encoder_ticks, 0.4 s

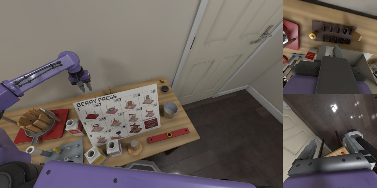R joints 147 68 29 53 -31 -118 -71, 450 -670 354, 0 0 -100, -100 6 0, 94. L joints 87 68 87 95 -60 -103 83, 515 377 182, -1 1 -100, 39 -92 -1, 28. Torso joints 796. Base. Head 6 54. Camera 123 7 722, 58 6 -81, 10 -100 0
3717,2820,2376,2655,1691,704,1240,94,3037,2819,3042,3129,1370,878,2987,28,796,0,0,2048,2112,2666

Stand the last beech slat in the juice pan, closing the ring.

3719,2822,2375,2658,1689,704,1241,94,3012,2581,3012,2942,1337,954,3040,28,796,0,0,2048,2112,2666
